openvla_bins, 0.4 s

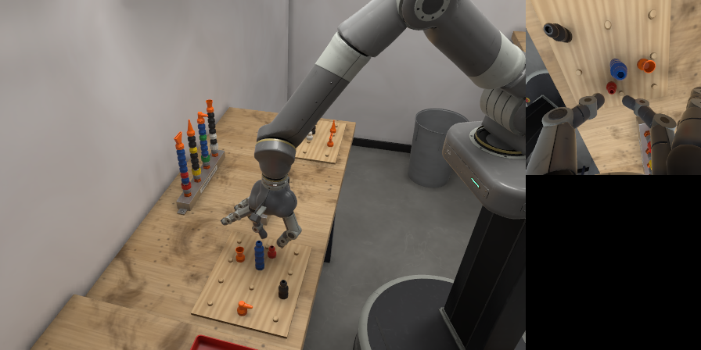R 24 155 1086, -2 79 62, -85 -33 40, 30, tips 0 -28 176, 30 125 157, 0 26 178, -30 124 157. Base. Camera 840, -2 -80 -60

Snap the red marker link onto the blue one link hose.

128 133 128 128 128 128 50 128 128 128 128 128 128 128 128 128 128 128 128 128 128 128
